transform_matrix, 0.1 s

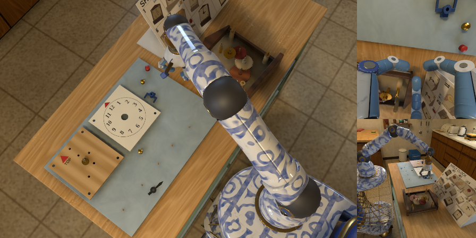R 575 -204 106, 0 -1 -100, 92 -40 0, 28, tips 0 -22 132, 19 11 133, -19 11 133. Base. Camera 209 279 1213, 22 -28 -93, -82 -57 -3
matrix: 0.396 0.918 -0.002 0.575 0.918 -0.396 -0.006 -0.204 -0.006 0.000 -1.000 0.106; gripper: 0.028; thumb: 0.000 -0.022 0.132; index: 0.019 0.011 0.133; middle: -0.019 0.011 0.133
base: 0.000 0.000 0.000

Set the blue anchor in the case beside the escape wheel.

matrix: 0.436 0.900 0.000 0.598 0.900 -0.436 0.003 -0.158 0.003 -0.001 -1.000 0.102; gripper: 0.027; middle: -0.019 0.011 0.132
